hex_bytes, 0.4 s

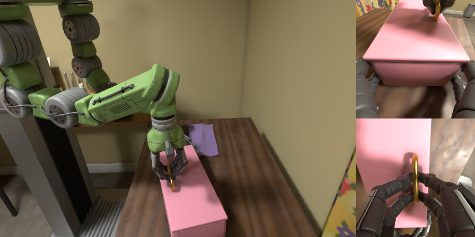R -51 406 454, -1 100 0, -98 -1 -21, 0, tips 18 -6 146, 18 5 147, -18 5 146, -18 -4 146. L -39 469 587, 19 41 -89, -98 0 -21, 126, tips 18 73 145, 18 -71 145, -18 -70 147, -18 71 147. Base. Camera 512, -3 47 88, 100 7 0

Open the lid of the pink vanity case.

80379D743800800800FFF7FF8D67748006DC72B8006D47168009237237F87FB81C8157A47FD1A4800800800800800800800800800800800800800800800
